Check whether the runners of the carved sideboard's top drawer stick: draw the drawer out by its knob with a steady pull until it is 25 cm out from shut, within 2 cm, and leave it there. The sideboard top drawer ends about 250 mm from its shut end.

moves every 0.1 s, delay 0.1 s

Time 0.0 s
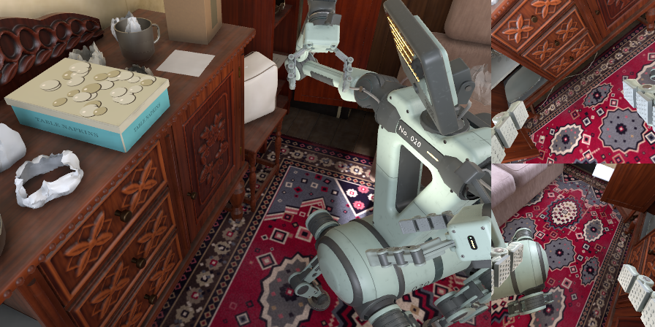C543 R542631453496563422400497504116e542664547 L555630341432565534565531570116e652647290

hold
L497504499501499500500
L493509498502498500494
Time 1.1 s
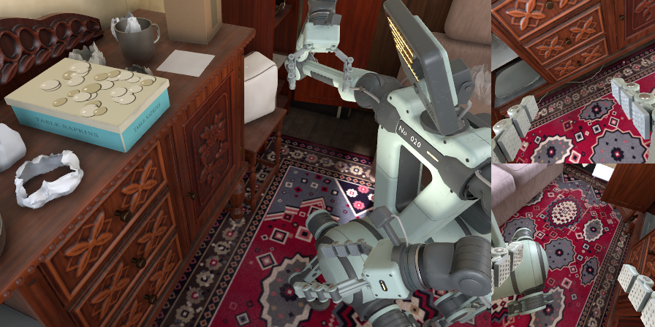C543 R542631453495563422400497504116e542664547 L527651341428560535553516583094e636662288

L454513516505495501500
L454510518505495500494
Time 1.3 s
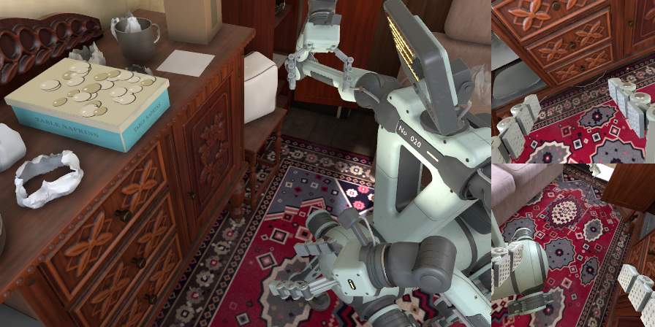C543 R542631453495563422400497504116e542664547 L514655345426558534549512586089e619669290

L453508520504495500500
L453507522504496501494
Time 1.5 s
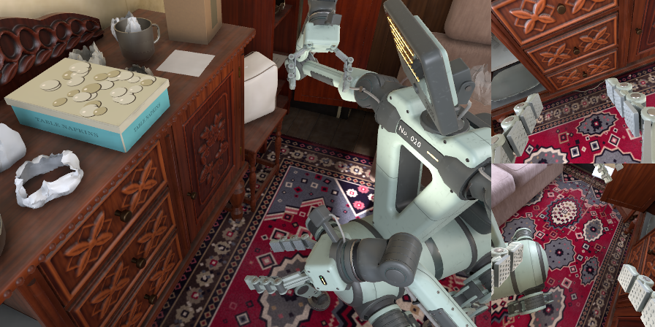C543 R542631453495563422400497504116e542664547 L506657348425558534547510588084e613671291

L454505522504496501500
L455503523504496500495
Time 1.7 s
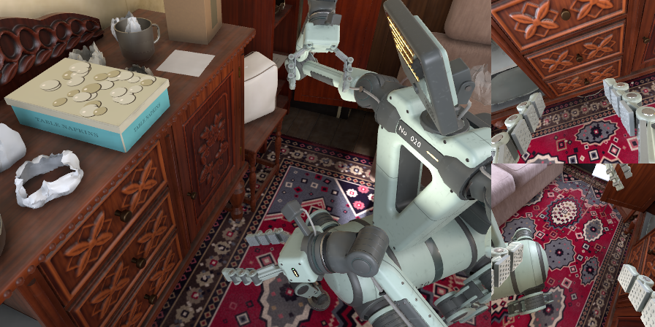C543 R542631453495563422400497504116e542664547 L495658353424556533545507589078e602674295

L455502524503497500500
L455502525503497501494
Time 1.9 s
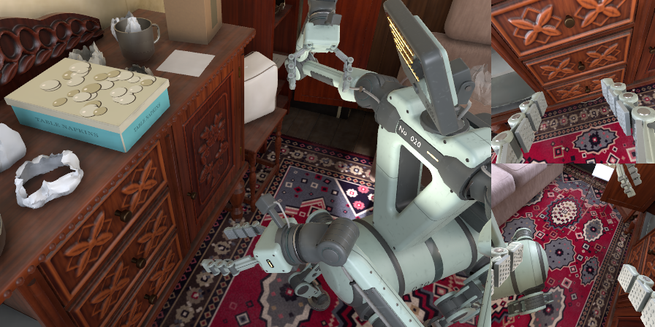C543 R542631453495563422400497504116e542664547 L483659359424556533542504591074e587675302

L455501525503497501500
L456501526502498501494
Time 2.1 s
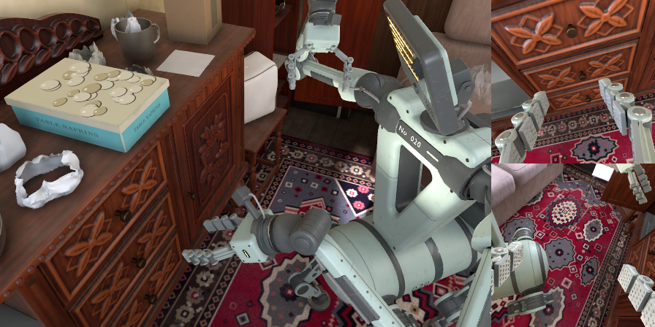C543 R542631453495563422400497504116e542664547 L475660363423555533541502591068e583675304

L456501526501498501500
L456502526501498501496
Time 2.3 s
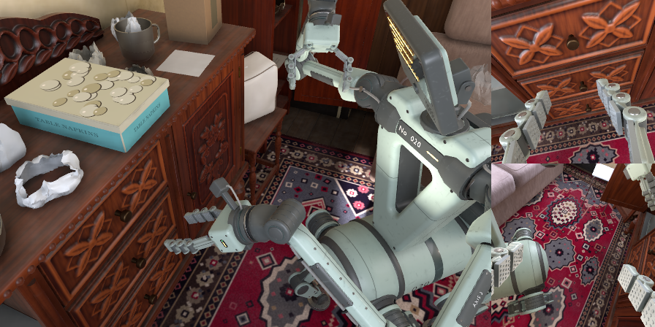C543 R542631453495563422400497504116e542664547 L466660369423555533540501592063e575675310

L459503524
L464505520501499501500
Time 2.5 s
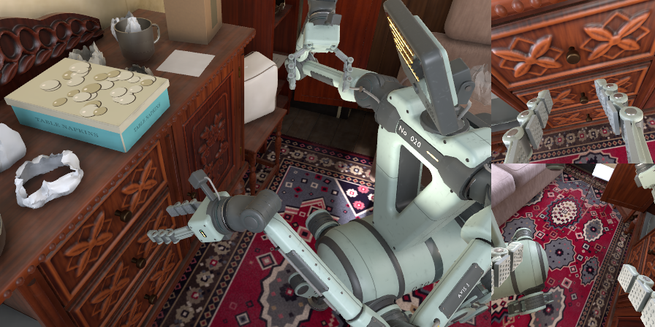C543 R542631453495563422400497504116e542664547 L454661376422554532539500592059e564673320

L472506515
L482505509
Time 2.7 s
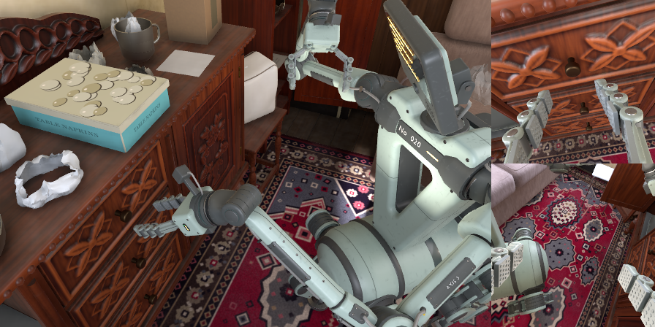C543 R542631453495563422400497504116e542664547 L448663379422554532538500592059e562672322

L491503504
hold
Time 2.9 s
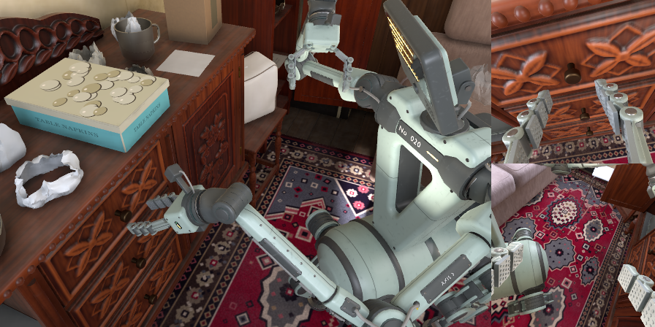C543 R542631453495563422400497504116e542664547 L445664380422554532538500592059e559672325

hold
hold
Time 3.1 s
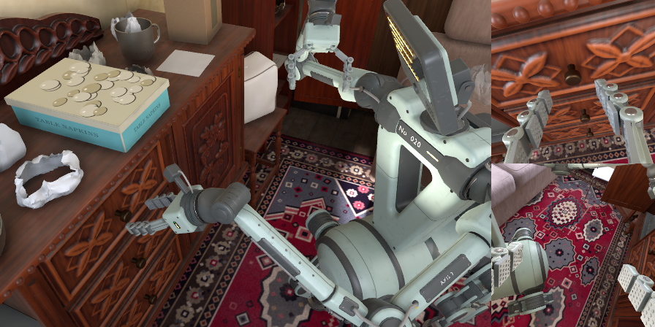C543 R542631453496563422400497504116e542664547 L445664380422554532538500592059e559672326

hold
L490506504500500500493
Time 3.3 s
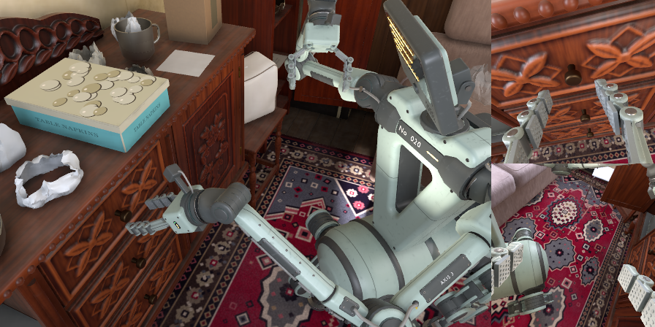C543 R542631453496563422400497504116e542664547 L445664380422553532538500593059e559672326

L481512509500500500489
L479514511
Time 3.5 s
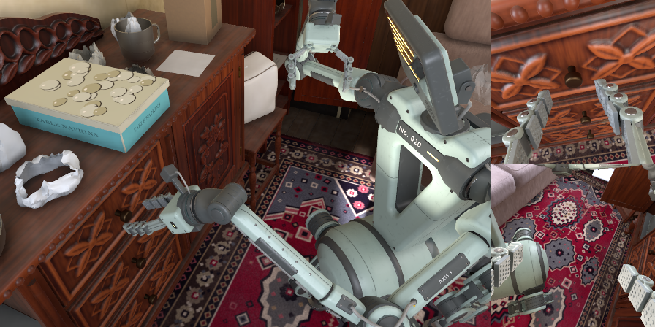C543 R542631453496563422400497504116e542664547 L442666382422554532538500592059e558672327

L481511509
L486507506
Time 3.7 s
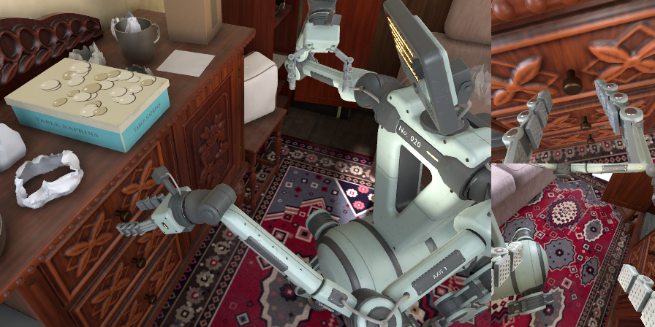C543 R542631453496563422400497504116e542664547 L436669384422554532538500592053e555671332

L491505504500500500460
L495502502500500500460
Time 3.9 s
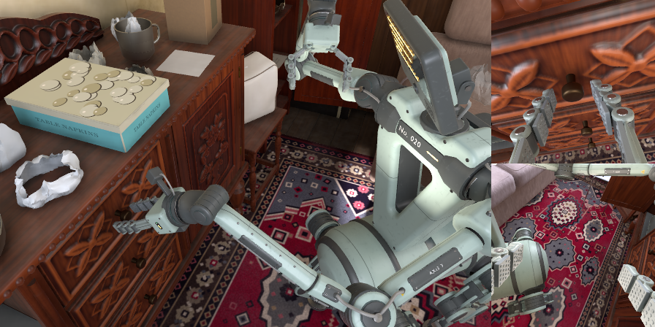C543 R542631453496563422400497504116e542664547 L435670385422554532538500592046e554671333

L497502501500499500460
L499501501500499500469
